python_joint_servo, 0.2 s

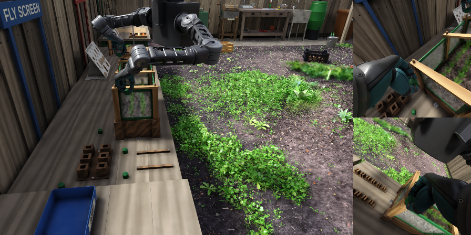R joints 69 55 -70 123 119 -95 -82, 314 -161 1065, 1 0 -100, -89 46 -1, 16, tips 16 29 124, 23 61 125, 6 60 125, -10 43 56. L joints 51 67 -49 87 110 -72 -38, 529 361 1027, -19 -16 -97, -61 79 -1, 17, tips 15 -30 124, 25 -61 125, 7 -62 125, -10 -42 56. Torso joints 400. Base. Camera 1021 1396 1481, -54 -70 -47, -80 60 2
right.servo_j([1.212, 0.966, -1.217, 2.151, 2.073, -1.663, -1.439])
right.gripper.move(0.016)
right.move_thumb(0.016, 0.029, 0.124)
right.move_index(0.023, 0.061, 0.125)
right.move_middle(0.006, 0.060, 0.125)
right.move_ring(-0.010, 0.043, 0.056)
left.servo_j([0.897, 1.177, -0.860, 1.516, 1.921, -1.265, -0.668])
left.gripper.move(0.017)
left.move_thumb(0.015, -0.030, 0.124)
left.move_index(0.025, -0.061, 0.125)
left.move_middle(0.007, -0.062, 0.125)
left.move_ring(-0.010, -0.042, 0.056)
torso.move(0.400)
base.move(0.000, 0.000, 0.000)

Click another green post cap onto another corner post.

right.servo_j([1.212, 0.967, -1.217, 2.153, 2.073, -1.662, -1.438])
right.gripper.move(0.001)
right.move_thumb(0.016, 0.053, 0.116)
right.move_index(0.021, 0.047, 0.120)
right.move_middle(0.006, 0.049, 0.119)
right.move_ring(-0.010, 0.044, 0.056)
left.servo_j([0.911, 1.265, -0.813, 1.618, 1.981, -1.334, -0.636])
left.gripper.move(0.002)
left.move_thumb(0.019, -0.063, 0.109)
left.move_index(0.021, -0.046, 0.119)
left.move_middle(0.005, -0.045, 0.117)
left.move_ring(-0.010, -0.042, 0.057)
